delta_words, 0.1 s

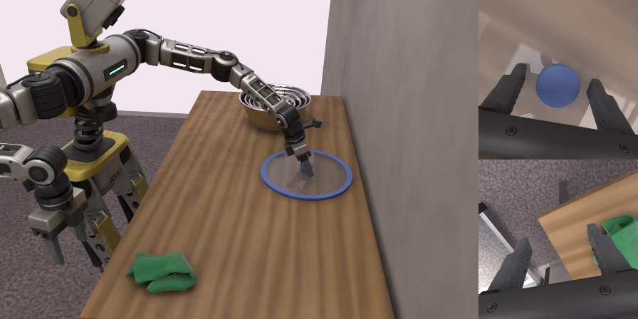R -366 610 644, 0 100 0, 33 0 94, 64. L 226 739 1163, 37 93 5, 14 0 -99, 70. Base. Camera 767, 0 52 85, 100 0 0

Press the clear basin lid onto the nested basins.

R right 0 tipaway 0 L right 0 tipaway 0 close 41 B500500500
